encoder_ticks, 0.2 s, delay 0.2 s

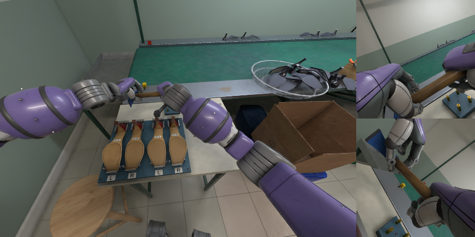R joints 82 2 -60 86 7 -60 24, 615 144 126, 44 1 -90, 70 63 35, 0, tips 33 62 101, 20 41 63, 5 40 64, -10 37 61. L joints 70 69 -49 117 26 -43 71, 583 258 158, 38 -23 -90, -93 -11 -36, 12, tips 14 -31 123, 24 -59 124, 6 -57 123, -10 -43 56. Torso joints 334. Base. Head 10 50. Camera 188 13 510, 63 11 -77, 17 -98 0
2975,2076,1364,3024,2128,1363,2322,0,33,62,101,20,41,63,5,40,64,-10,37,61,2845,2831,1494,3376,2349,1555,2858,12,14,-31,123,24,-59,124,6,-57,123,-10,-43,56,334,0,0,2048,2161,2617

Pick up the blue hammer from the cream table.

2976,2077,1360,3023,2125,1361,2319,0,34,64,99,21,43,61,5,41,62,-9,39,54,2847,2834,1495,3379,2353,1553,2856,63,15,-7,123,24,-83,125,6,-85,124,-10,-41,64,334,0,0,2048,2160,2617
